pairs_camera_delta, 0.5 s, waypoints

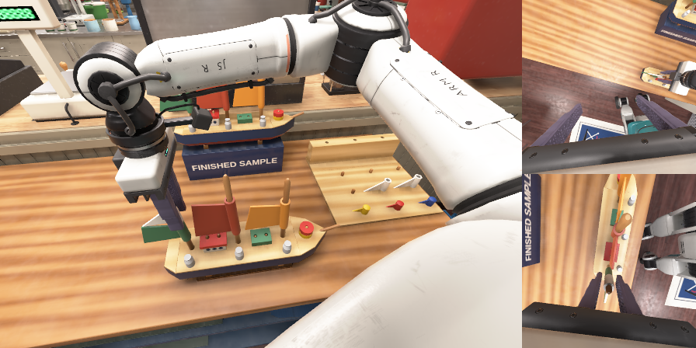R -163 80 418, 0 73 69, 15 68 -72, 33. L -422 -35 79, 0 72 69, 84 -37 38, 128. Base. Head -32 44. Camera 546, 0 -72 -69

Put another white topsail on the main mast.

R: position x=+0 y=-37 z=-35 rotation rx=+0.1 ry=+0.2 rz=-0.2 | L: position x=+0 y=+0 z=+0 | base forward=+0 left=+0 turn_left=+0.0 | head pan=+0.2 tilt=-0.1
